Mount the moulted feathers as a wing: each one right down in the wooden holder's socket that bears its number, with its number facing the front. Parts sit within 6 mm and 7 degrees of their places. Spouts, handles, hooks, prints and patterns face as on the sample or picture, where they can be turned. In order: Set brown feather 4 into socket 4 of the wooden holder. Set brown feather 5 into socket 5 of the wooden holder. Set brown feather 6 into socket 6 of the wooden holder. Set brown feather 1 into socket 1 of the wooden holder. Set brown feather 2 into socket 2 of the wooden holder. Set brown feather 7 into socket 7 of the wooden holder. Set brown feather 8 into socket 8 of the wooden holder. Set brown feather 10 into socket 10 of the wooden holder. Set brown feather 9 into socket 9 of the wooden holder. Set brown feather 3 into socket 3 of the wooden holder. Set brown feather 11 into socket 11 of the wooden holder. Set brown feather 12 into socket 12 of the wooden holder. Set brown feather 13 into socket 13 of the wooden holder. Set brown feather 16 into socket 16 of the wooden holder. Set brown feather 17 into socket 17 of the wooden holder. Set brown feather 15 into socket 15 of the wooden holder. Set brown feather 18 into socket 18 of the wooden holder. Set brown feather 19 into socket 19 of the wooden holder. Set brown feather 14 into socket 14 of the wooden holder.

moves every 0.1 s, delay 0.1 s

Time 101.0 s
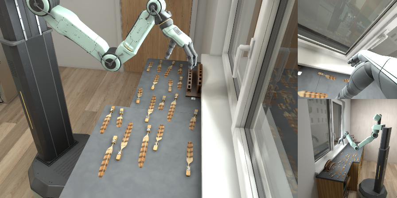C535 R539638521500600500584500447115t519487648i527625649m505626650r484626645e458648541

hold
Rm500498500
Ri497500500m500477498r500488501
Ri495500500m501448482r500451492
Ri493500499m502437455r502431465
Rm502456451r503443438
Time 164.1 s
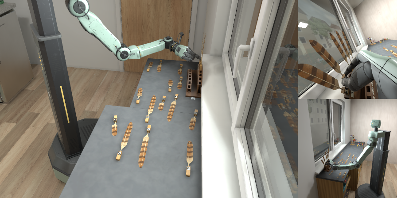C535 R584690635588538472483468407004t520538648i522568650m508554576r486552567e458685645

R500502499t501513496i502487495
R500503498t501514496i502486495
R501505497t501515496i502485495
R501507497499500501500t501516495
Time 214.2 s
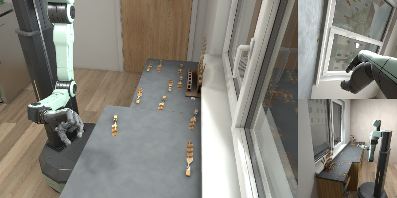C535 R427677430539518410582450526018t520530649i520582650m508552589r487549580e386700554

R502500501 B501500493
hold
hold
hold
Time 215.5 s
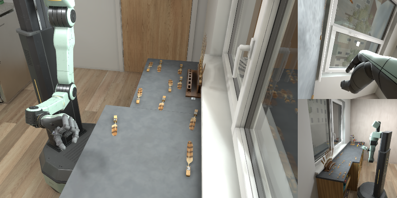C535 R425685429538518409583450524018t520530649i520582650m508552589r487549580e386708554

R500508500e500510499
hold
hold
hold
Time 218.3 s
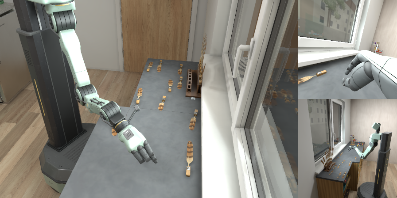C535 R513705429559579484517469406004t519540648i521573651m508553590r487548580e423696533

R539510501514517491500
R543511501513517491500
R547514500513517492500
R545514500512514495500
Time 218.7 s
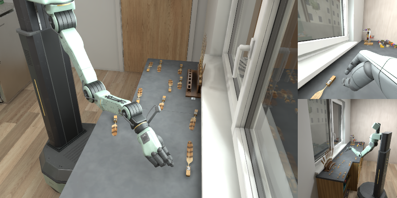C535 R530709429565575485493487401004t519540648i521573651m508553590r487548580e436688532

R538513499510508500500
R529512498508504503500
R519509498506502504500
R510506499504500504500
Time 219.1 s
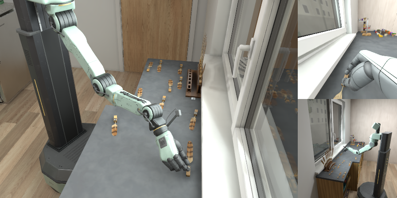C535 R544715429562578490485499401004t519540648i521573651m508553590r487548580e448674526

R504502500
hold
hold
hold
hold
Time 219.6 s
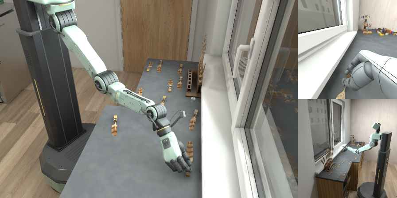C535 R545715429561579491485500401004t519540648i521573651m508553590r487548580e450671525

hold
hold
R499500499
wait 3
R507503500
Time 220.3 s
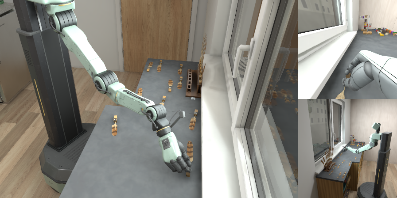C535 R545715429561579491485500401004t519540648i521573651m508553590r487548580e450671525

R513506499500501500500
R511508499
R504509500
R496505501
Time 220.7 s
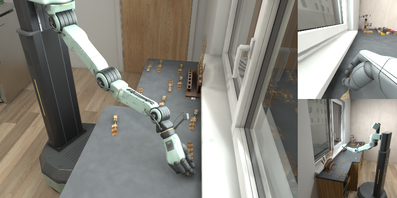C535 R549718428561579490484500401004t520540648i521573651m508553590r487548580e453666524

R491501502
R489500502
R490499501
R495492500
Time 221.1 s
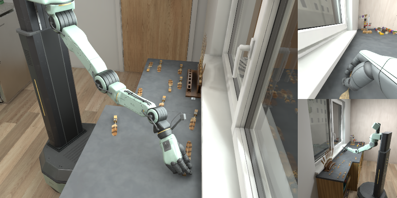C535 R545718429561579490484500401004t520540648i521573651m508553590r487548580e450672525

R500485500
R502487500
hold
hold
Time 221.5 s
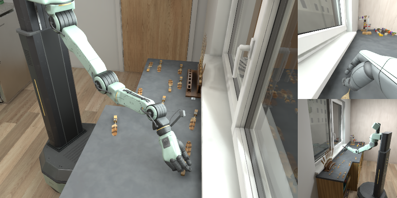C535 R545714429561579490484500401004t520540648i521573651m508553590r487548580e450672526

hold
R497497501499498501500t500497500i499503499
R494494502498495503500t500493500i499507499
R493494502495490508500t500493500i499507500
R495495502491484514500
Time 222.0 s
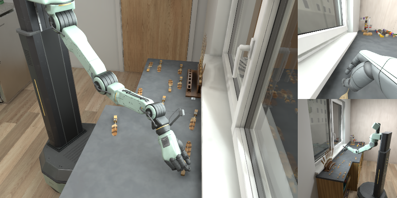C535 R543713430558581491490497401011t519535648i521577650m508553590r487548580e448674526

R496496502489479517500
R496495503488476519500i500501500
R495496503487475520500
R496496503487476520500
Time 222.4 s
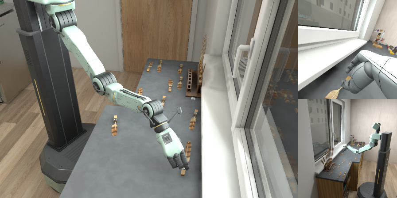C535 R540711431537592492525482405015t519532648i520580650m508553590r487548580e447673524

R496498504488476520500
R497499505487475520500
R498500506487474521500
R502503507487473522500
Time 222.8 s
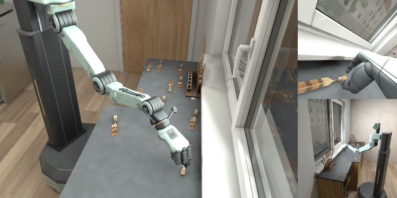C535 R537711432512598482564478426015t519532648i520580650m508553590r487548580e449671523

R506506506486473521500
R508507504488476519500
R508506502490481515500
R507505502494488510500
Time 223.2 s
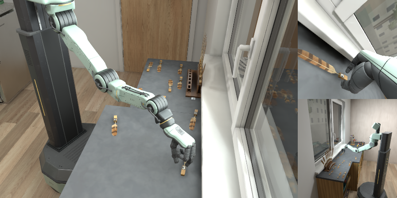C535 R540713434492592462592492462015t519532648i520580650m508553590r487548580e453665523

R505505501497494505500
R503502500
hold
R499500500500500500500
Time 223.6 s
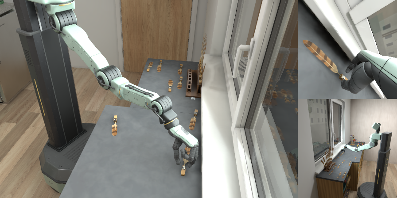C535 R541715434490591459594496467015t519532648i520580650m508553590r487548580e454663522

hold
R500502500t500502500i500498500
R501508500500501500500t500504500i500495500
R501512499t500504500
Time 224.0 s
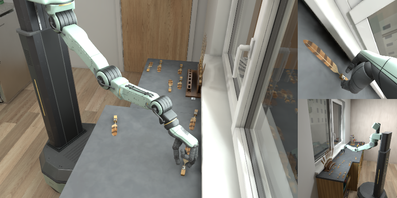C535 R541715434490591459594496467014t519533648i520579650m508553590r487548580e455663522

R501510500t500504500i501495500
R500505500t500503500i501495500
R500503500t500504500i500495500
Rt501504500i500495500
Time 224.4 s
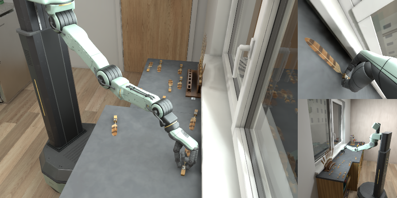C535 R541718434489591459594496466006t519537649i521572650m508553590r487548580e455662522

Rt501505500i501495500
Rt501502499i500498499
Rt502509497i501493497m500499498r500500498
R500502500t502515495i502486495m500499496r500500496
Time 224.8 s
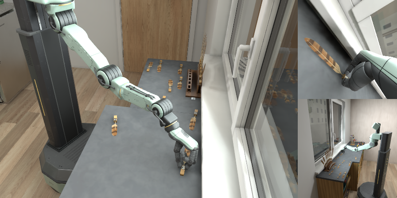C535 R541718434489591459594496466005t518537649i521570650m508553590r487548580e455662522

R500499500t503519494i503484494
R499496501m500500496r500500496
R496491502t502514497i502487496m500500496r500500497
R493487506t502508499i501493498m500500496r500500497
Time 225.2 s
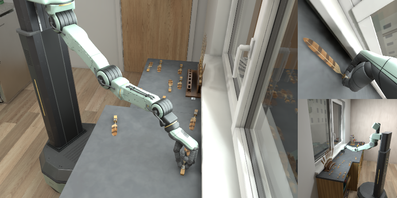C535 R540717434489591459594496466002t518540648i522569650m508552584r487548575e454664523

R493484515500501499500t502507499m500500496r500500497
R493483523501501499500t502509498i501491497m500500496r500501497
R494482529501502498500t502512496i502488496m500500496r500501497
R496481535502503496500t502514495i502487495m500500496r500501497
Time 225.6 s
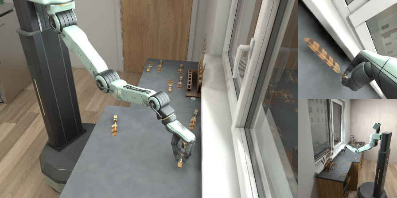C535 R537710441491591459594494465003t519539649i522569650m508552580r487549571e450675529

R496482539503504495500t502515495i503485494m500501497r500501497
R497482544504505493500t502517495i502483494r500501498
R499481551505506491500i502484494m500501499r500502499
R501481557506507489500
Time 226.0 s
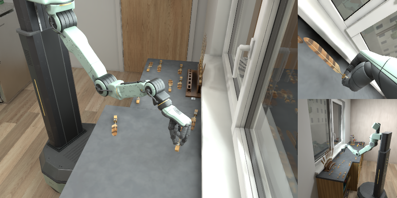C535 R536701463499594465589485458002t519540648i522569650m508554576r487551568e446686540

R502481560507508488500
R503482562507509487500
R504483563507510485500
R505485564508510484500
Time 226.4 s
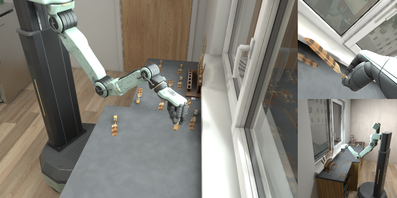C535 R538693490516595473578471445003t519540648i522569650m508554576r487552568e442696554

R506486564509510484500
R507486565509510484500
R509487564508510483500
R510489565508511483500
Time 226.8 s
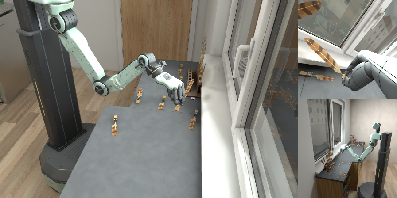C535 R541687518536591480560461430003t519540648i522569650m508554576r487552568e437703568

R511490565508511483500
R512491564508510482500
R513492564509510482500
R514493565509510483500
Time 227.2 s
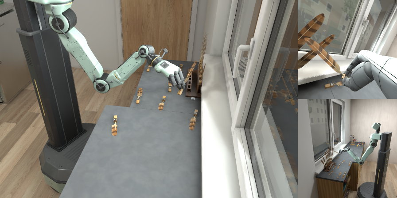C535 R546683543554582483539457418003t519540648i522569650m508554576r487552568e434705582

R515494564508510483500
R516495564508510483500
R518496564508510484500
R519497564507509485500
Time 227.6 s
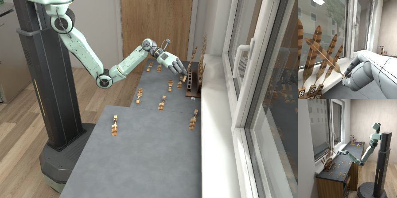C535 R555679575573566482512462408003t519540648i522569650m508554576r487552568e437703596

R520498563507509485500
R521499561507508486500
R521501556506507488500
R521502551506506489500t502514496i502486495
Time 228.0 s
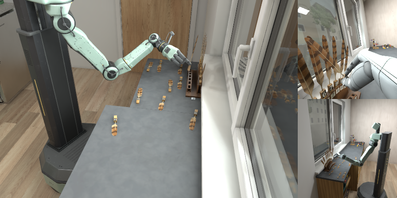C535 R563678599582553478494469405003t519540648i522569650m508554576r487552568e445695610

R520502545505504491500t502512497i502488496r500500499
R519503539503503493500t502510497i502490497
R519504535503503494500t502513496i502488496
R518506530503502496500t502511497i502489496
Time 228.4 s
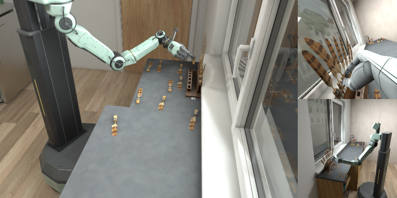C535 R573679620587542474482477404003t519540648i522569650m508554576r487552567e454684622

R517507523502501498500t502513496i502487495
R517508519t502515496i502485495
R516508514501500500500t502517495i502484494
R513509506
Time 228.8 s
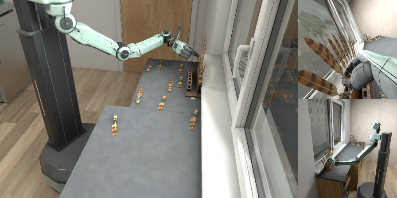C535 R580682629587540473480479404003t519540648i522569650m508554576r487552567e462671628

R509508500
R505504499t502514496i502486495
Rt502509498i502491497
Rt502506498i501493498
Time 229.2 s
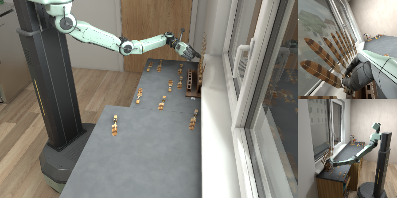C535 R583684629587540473480479404003t519540648i522569650m508554576r487552567e464668629

Rt502507498
R500500499500499499500
R499500497500499497500
R499501496500499496500
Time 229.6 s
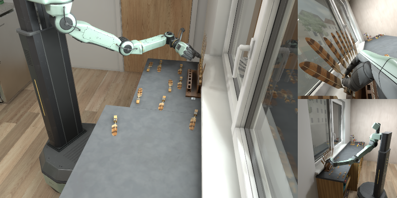C535 R583684629588540474481479404004t519539648i521569650m508554576r487552567e463670628

R500503497
R500506497
R499507497
R499507498
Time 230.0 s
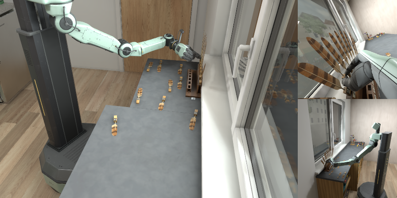C535 R583686627589537475481480404004t519539648i521569650m508554576r487552567e462672627

hold
Rt500509498i501491497
Rt500511497i502489496
Rt500513496i502487495
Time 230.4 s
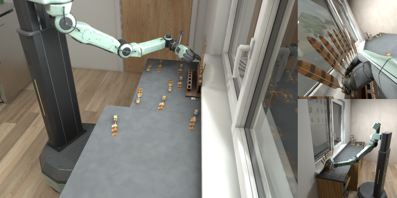C535 R583687627589537475481480404003t520539648i522569650m508554576r487552567e462672627

R500501499t500514496i502486495
R500502499t501515495
R500504498
R501507498
